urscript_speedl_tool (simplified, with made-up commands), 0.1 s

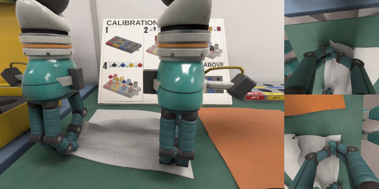R 48 162 169, 0 100 -2, -16 -1 -99, 0, tips 0 3 142, 12 0 145, -12 1 145. L -131 163 198, -1 100 -2, 17 2 99, 0, tips 0 7 141, 12 -2 144, -12 -3 144. Base. Head 0 20. Camera 999, 0 34 94, 100 0 0

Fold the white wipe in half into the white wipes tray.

right: speedl(in_tool([0.000, 0.000, 0.000, 0.00, 0.00, 0.00]), a=5)
right: rq_move(255)
right: set_thumb([0.000, 0.000, 0.000])
right: set_index([0.000, 0.000, 0.000])
right: set_middle([0.000, 0.000, 0.000])
left: speedl(in_tool([0.000, 0.000, 0.000, 0.00, 0.00, 0.00]), a=5)
left: rq_move(255)
left: set_thumb([0.000, 0.000, 0.000])
left: set_index([0.000, 0.011, 0.003])
left: set_middle([0.000, 0.000, 0.000])
set_base([0.000, 0.000, 0.00])
set_head([0.00, 0.00])
